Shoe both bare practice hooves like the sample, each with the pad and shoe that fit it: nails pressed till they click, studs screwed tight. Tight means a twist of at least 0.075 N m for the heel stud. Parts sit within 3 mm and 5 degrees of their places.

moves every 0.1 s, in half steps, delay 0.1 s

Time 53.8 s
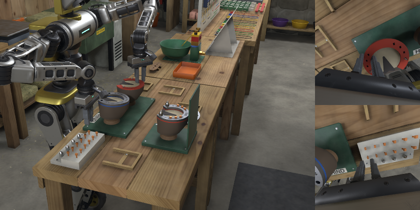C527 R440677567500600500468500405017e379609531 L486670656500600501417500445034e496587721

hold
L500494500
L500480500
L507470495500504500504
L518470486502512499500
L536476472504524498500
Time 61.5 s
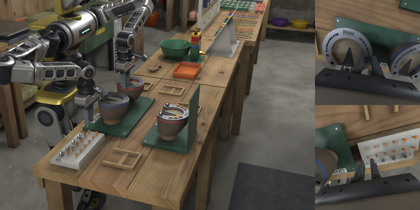C527 R440677567500600500468500405017e379609531 L470668635500600500466500406024e493581696

hold
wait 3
L500502500501500502510
hold
hold
hold
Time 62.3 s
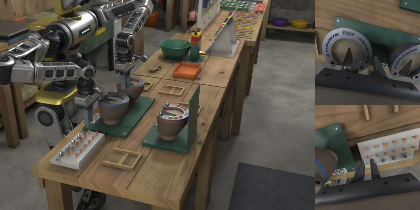C527 R440677567500600500468500405017e379609531 L470668635500600501466501406034e493581695

L500492500
L500480500
L502466510500500500526
L506454525
L512450549
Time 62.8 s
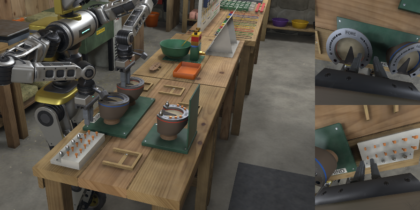C527 R440677567500600500468500405017e379609531 L471664636500600501467501406048e492579698

L519458576
L524468592e490482609
L526478598500500500500e483490614
L527482599e478502616
L528486601e471514617
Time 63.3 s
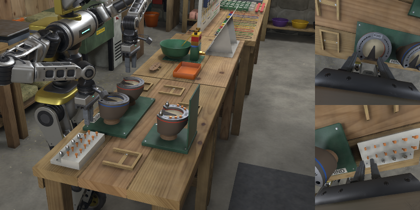C527 R440677567500600500468500405017e379609531 L477653660500600500467500406060e488574730

L526492602e462522616
L526494602e453530614
L528494601e445540610
L529496603e437548603
L529498603e431556592
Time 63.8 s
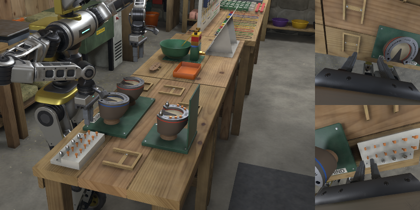C527 R440677567500600500468500405017e379609531 L484650688500600499467499406060e474584761

L529498603e426562581
L529500603e424568571
L529500603
L526502598
L523502586
